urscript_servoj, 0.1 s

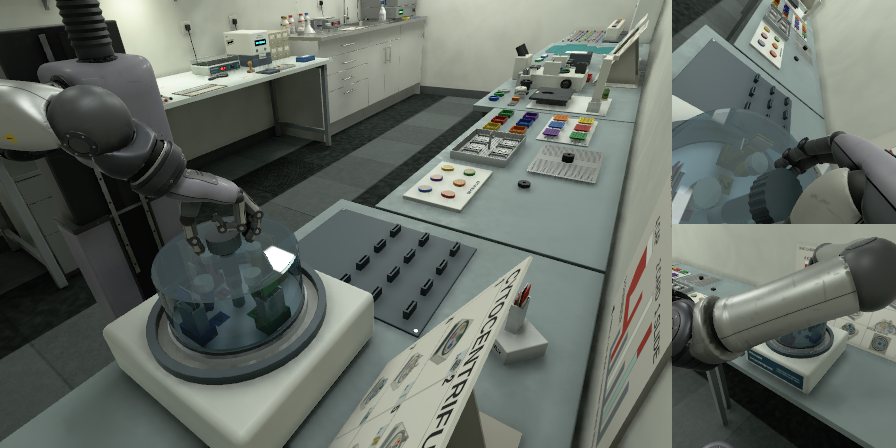R joints 133 54 48 108 -50 -46 -32, 473 -109 214, -1 -1 -100, 42 91 -1, 51, tips 13 7 104, 20 71 105, 5 71 105, -8 33 55. Torso joints 722. Base. Camera 853 -355 489, -52 67 -52, 81 59 -5
servoj([2.3299, 0.9493, 0.8297, 1.8870, -0.8700, -0.8022, -0.5555])
rq_move(93)
set_thumb([0.013, 0.007, 0.104])
set_index([0.020, 0.071, 0.105])
set_middle([0.005, 0.071, 0.105])
set_ring([-0.008, 0.033, 0.055])
set_torso([0.722])
set_base([0.000, 0.000, 0.0000])

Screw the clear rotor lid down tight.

servoj([2.0984, 0.8526, 1.0389, 1.6143, -0.6277, -1.1813, -1.2403])
set_base([0.000, 0.000, -0.0001])
